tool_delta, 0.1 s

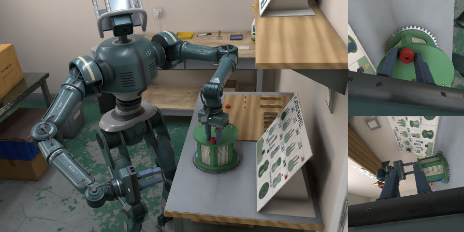R -113 718 858, 92 1 38, -1 100 1, 30. L 93 747 1089, 0 100 0, -77 0 64, 34. Base. Camera 905, -4 50 86, 100 8 0

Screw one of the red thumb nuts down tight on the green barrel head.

R500501500500500500500 L500500500500500496500
